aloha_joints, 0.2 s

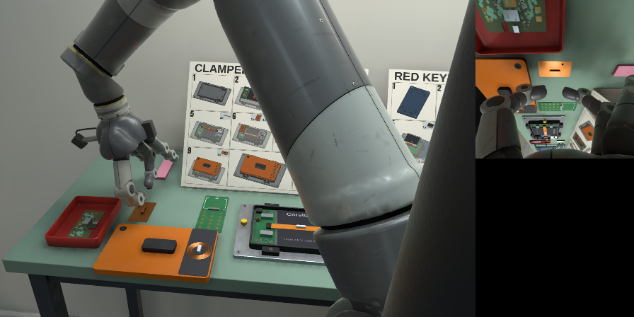R joints -15 35 7 87 -39 80 34, 611 143 51, -8 -23 -97, 88 -47 4, 26, tips 0 -26 158, 30 125 157, 0 23 160, -30 123 159. Torso joints 666. Base. Camera -76 219 476, 82 -33 -46, -37 -93 2
[-0.255, 0.616, 0.127, 1.519, -0.679, 1.402, 0.593, 0.17, 0.000, -0.026, 0.158, 0.030, 0.125, 0.157, 0.000, 0.023, 0.160, -0.030, 0.123, 0.159, 0.666, 0.000, 0.000, 0.000]

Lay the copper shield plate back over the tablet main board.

[-0.246, 0.654, 0.154, 1.504, -0.694, 1.376, 0.629, 0.17, 0.000, -0.026, 0.158, 0.030, 0.125, 0.157, 0.000, 0.024, 0.160, -0.030, 0.124, 0.157, 0.667, 0.000, 0.000, 0.000]
